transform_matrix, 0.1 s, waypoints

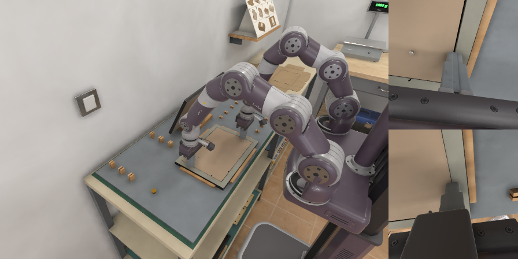R 394 -102 37, 0 0 -100, 1 -100 0, 0. L 496 199 37, -1 0 -100, 0 100 0, 0. Base. Camera 94 747 758, 45 -64 -62, -82 -58 0
right matrix: 1.000 0.006 0.002 0.394 0.006 -1.000 -0.003 -0.102 0.002 0.003 -1.000 0.037; gripper: 0.000
left matrix: -1.000 -0.001 -0.008 0.496 -0.001 1.000 0.004 0.199 0.008 0.004 -1.000 0.037; gripper: 0.000
base: 0.000 0.000 0.000

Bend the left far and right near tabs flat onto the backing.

right matrix: 1.000 0.006 0.006 0.394 0.006 -1.000 0.000 -0.101 0.006 0.000 -1.000 0.040
left matrix: -1.000 -0.002 -0.011 0.495 -0.002 1.000 0.004 0.199 0.011 0.004 -1.000 0.039
